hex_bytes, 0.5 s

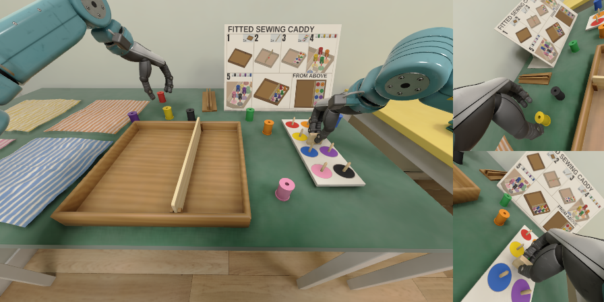R 249 249 340, 0 100 0, 1 0 100, 7, tips 15 34 124, 22 56 125, 4 56 125. L -212 182 487, 0 100 0, -50 0 -87, 50, tips 15 -15 125, 21 -79 126, 4 -79 125. Base. Head 0 42. Camera 1070, 0 67 74, 100 0 0

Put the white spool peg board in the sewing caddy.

8757D35D7800800800FFF8008008008008008008008008008008008008008008007C7800800800800800800800800800800800800800800
